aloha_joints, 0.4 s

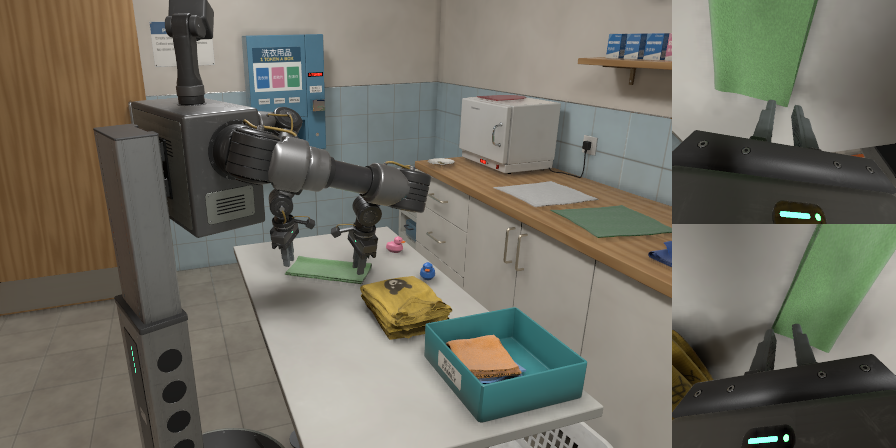R joints 72 19 -96 92 -64 -15 172, 499 -70 855, 4 25 -97, 25 94 25, 24. L joints 86 2 -127 121 -68 -26 153, 362 117 855, 14 10 -99, -81 -56 -17, 24. Torso joints 814. Base. Camera -432 -1229 1533, 56 76 -34, 80 -60 -2
[1.505, 0.033, -2.220, 2.104, -1.186, -0.456, 2.665, 0.21, 1.253, 0.340, -1.671, 1.600, -1.113, -0.254, 3.004, 0.22, 0.814, 0.000, 0.000, 0.000]

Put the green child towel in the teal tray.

[1.524, 0.072, -2.206, 2.145, -1.170, -0.464, 2.644, 0.21, 1.277, 0.324, -1.672, 1.611, -1.148, -0.245, 3.013, 0.22, 0.814, 0.000, 0.000, 0.000]
